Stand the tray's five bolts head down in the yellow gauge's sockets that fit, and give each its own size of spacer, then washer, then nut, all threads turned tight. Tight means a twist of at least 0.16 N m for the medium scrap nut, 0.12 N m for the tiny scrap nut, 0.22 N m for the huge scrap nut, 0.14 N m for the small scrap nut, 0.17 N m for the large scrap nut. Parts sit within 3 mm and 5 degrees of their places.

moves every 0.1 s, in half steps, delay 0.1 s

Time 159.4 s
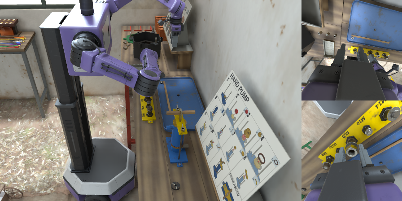C538 R501716547499600500533500594041e499645465 L538668598500600500509500400036e485606663

R500498500500360500500e494516498
R500500500500360500500
R500500500500360500500e494518498
R500498500501360498500
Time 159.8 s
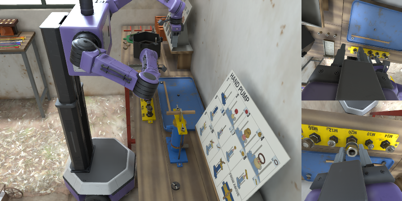C538 R501716547499600500454500589041e498647464 L538668598500600500509500400036e485606663

R500500500501360498500e493518496
R500500500500360500500e493518499
R500500500500386500500
R500500500500428500500
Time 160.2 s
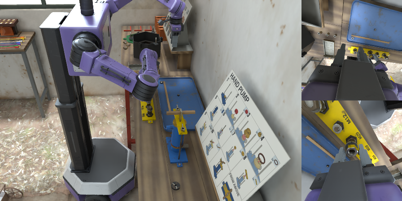C538 R501715547500600500404500529041e497650464 L538668598500600500509500400036e485606663

R500500500500468500460
hold
hold
hold
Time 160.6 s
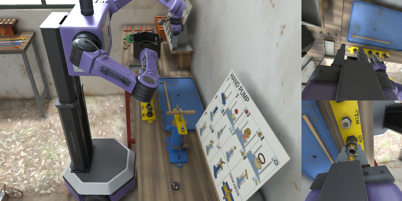C538 R501715547500600500400500497029e497651464 L538668598500600500509500400036e485606663

R500500500500526500500
R500500500500572500500e503494500
R500500500500616500500e503492500
R500500500500640500500
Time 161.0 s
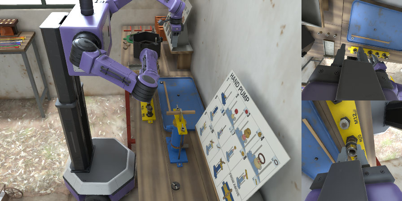C538 R501715547500600500400500504029e497650464 L538668598500600500509500400036e485606663

R500500500500648500500e506486502
R500500500500650500500e506484502
R500500500500652500500e506486502
R500500500500652500500e506484502
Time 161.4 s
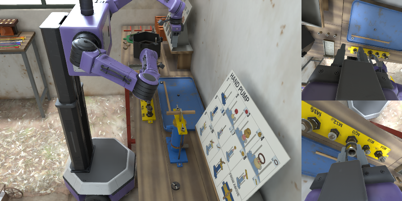C538 R501716547500600500440500580029e498648464 L538668598500600500508500400036e485606663

R500500500500652500500e506484502
R500500500500652500500e506484502
R500500500500652500500e506482502
R500500500500652500500e506482502
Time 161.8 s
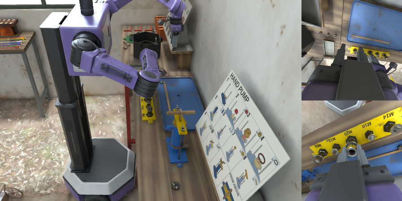C538 R501716547500600500523500597029e499645464 L538668598500600500509500400036e485606663

R500500500500652500500e505486504
R500500500500652500500
R500500500500652500500e506482505
R500500500500650500500e506480502
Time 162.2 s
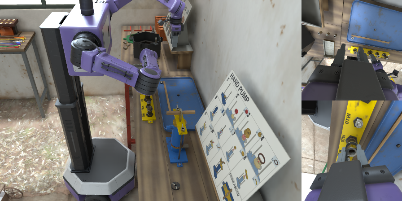C538 R501716547500600500590500544029e500643465 L538668598500600500508500400036e485606663

R500500500500650500500e505484504
R500500500500652500500e505484504
R500500500500652500500
R500500500500652500500e505484507
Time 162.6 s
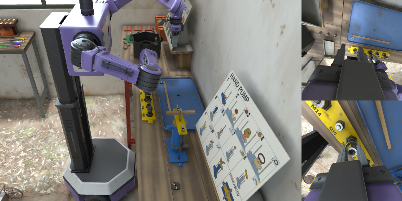C538 R501716547500600500592500460029e501640466 L538668598500600500509500400036e485606663

R500500500500652500500
R500500500500652500500e505482507
R500500500500652500500e505480507
R500500500500652500500e503486505
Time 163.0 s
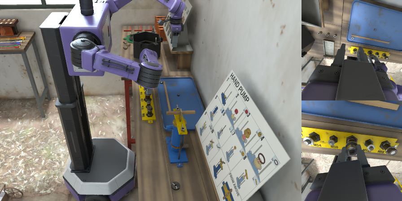C538 R501716547500600500528500404029e502636467 L538668598500600500509500400036e485606663

R500500500500624500500
R500500500500578500500
hold
hold
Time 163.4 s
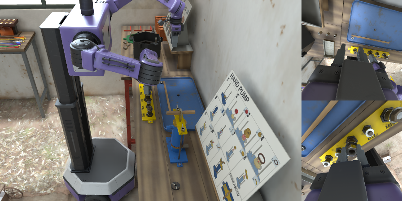C538 R501716547500600500457500410029e503634468 L538668598500600500509500400036e485606663

hold
hold
R500500500500502500512
hold
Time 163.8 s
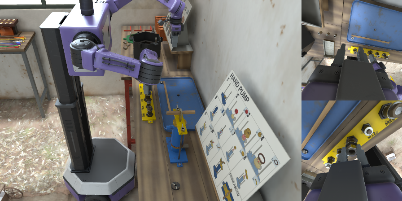C538 R501716547500600500453500412029e503633468 L538668598500600500509500400036e485606663

hold
hold
R500500500500490500500
R500500500500450500500e498508499
R500500500500404500500e497516495
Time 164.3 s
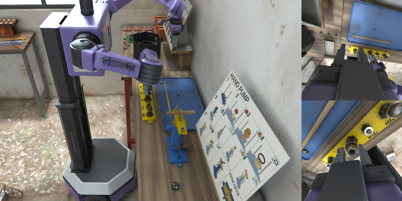C538 R501716547500600500453500412041e503633468 L538668598500600500509500400036e485606663

R500500500500370500500e495522493
R501500498500354500500
R500500500500350500500e495520493
R500500500500348500500
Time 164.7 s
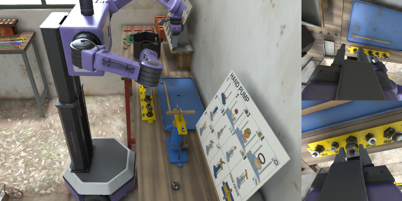C538 R501716547499600500514500401041e502636467 L538668598500600500508500400036e485606663

R500500500500350500500e494522492
R500500500500350500500e494522495
R500500500500350500500
R498500499500348500500e494520495
